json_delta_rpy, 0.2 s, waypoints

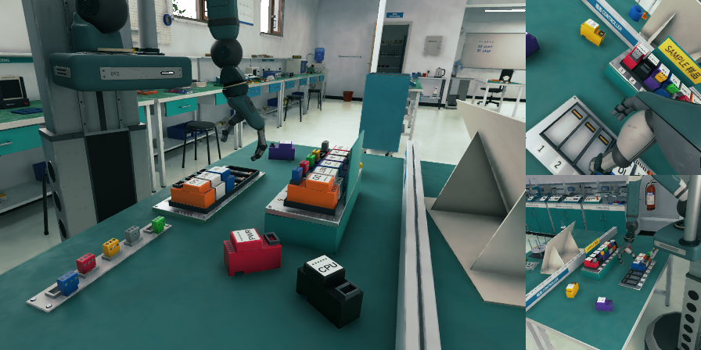R 301 223 898, -38 -11 -92, 82 41 -39, 82, tips 15 -2 124, 21 95 125, 4 95 125. Base. Camera 944 -352 1128, -65 68 -34, 71 70 3

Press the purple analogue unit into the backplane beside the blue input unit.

{"arm": {"position": {"x": -19.3, "y": 62.7, "z": 3.8}, "rotation": {"roll": -0.1, "pitch": 0.7, "yaw": 0.4}, "grip": 0.86, "thumb": {"thumb_x": 0.2, "thumb_y": -0.4, "thumb_z": 0.0}, "index": {"index_x": 0.0, "index_y": 0.2, "index_z": 0.0}, "middle": {"middle_x": 0.1, "middle_y": 0.2, "middle_z": 0.0}}, "base": {"forward": 0.2, "left": 0.0, "turn_left": 0.0}}
